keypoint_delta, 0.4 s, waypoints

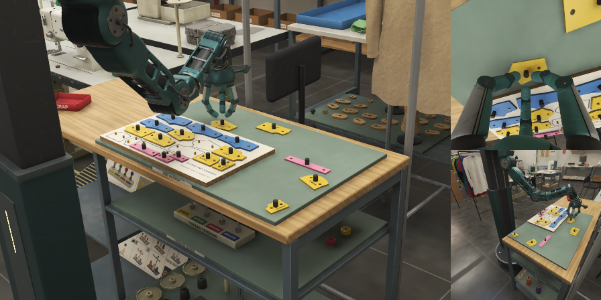R -46 664 1714, 0 100 0, -10 0 -100, 23, tips 0 -20 153, 17 10 152, -17 10 153. Base. Camera 725, -2 42 91, 100 5 0

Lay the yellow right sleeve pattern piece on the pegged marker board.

R500524499499499489501499512t500507500i496498500m505497500 B500500500
